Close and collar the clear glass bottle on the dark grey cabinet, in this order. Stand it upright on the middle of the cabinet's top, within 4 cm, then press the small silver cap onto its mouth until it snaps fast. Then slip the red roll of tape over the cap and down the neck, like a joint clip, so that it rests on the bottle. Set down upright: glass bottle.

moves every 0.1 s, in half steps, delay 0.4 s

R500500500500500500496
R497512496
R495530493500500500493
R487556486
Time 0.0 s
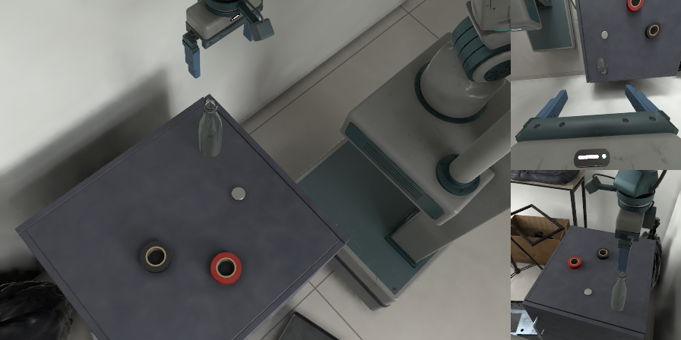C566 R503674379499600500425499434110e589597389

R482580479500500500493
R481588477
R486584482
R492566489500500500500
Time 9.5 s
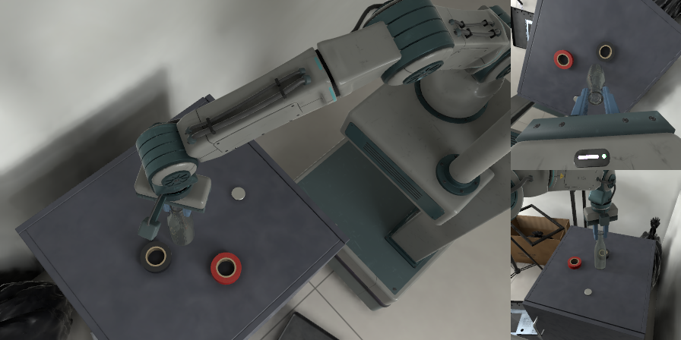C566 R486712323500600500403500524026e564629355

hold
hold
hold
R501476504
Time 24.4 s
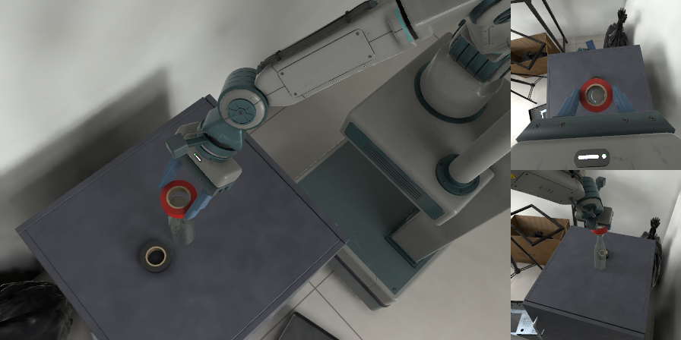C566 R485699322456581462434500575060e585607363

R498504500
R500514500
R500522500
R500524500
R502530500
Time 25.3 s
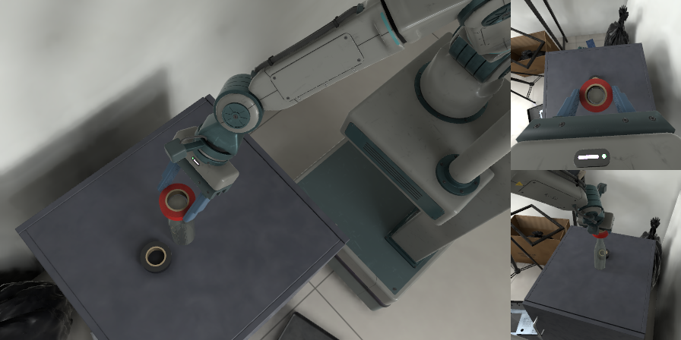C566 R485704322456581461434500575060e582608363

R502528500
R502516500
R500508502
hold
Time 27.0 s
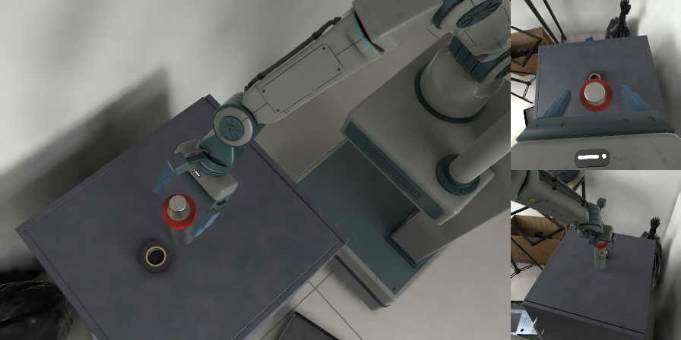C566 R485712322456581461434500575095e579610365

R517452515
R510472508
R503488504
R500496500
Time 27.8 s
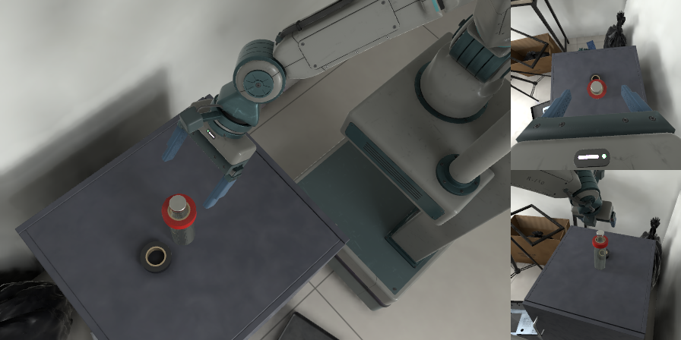C566 R490689326456581461434500575095e592601368

hold
hold
hold
hold
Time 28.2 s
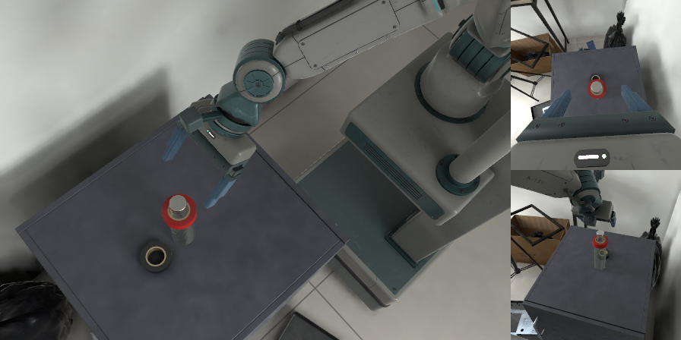C566 R490689326456581461434500575095e592601368

hold
hold
hold
hold
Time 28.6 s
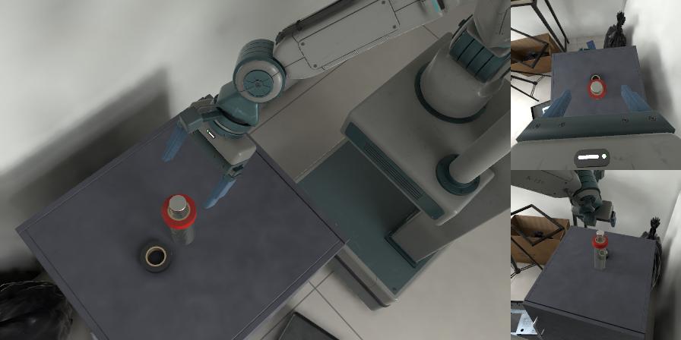C566 R490689326456581461434500575095e592601368

done
